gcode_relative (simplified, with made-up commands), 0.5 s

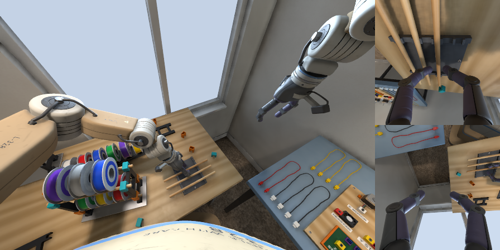R 417 -272 1106, 17 0 -99, -28 96 -5, 52, tips 0 -34 146, 0 34 147. L 347 17 821, 8 -41 -91, 87 47 -14, 20, tips 0 19 146, 0 -18 147. Base. Camera 99 1 1404, 67 2 -74, 3 -100 0

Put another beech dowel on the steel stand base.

T1 G91 G1 X0.0 Y0.0 Z0.0 A0.0 B0.0 C0.0 S51.9
T2 G91 G1 X0.8 Y0.2 Z-16.1 A-0.4 B0.1 C0.0 S20.5
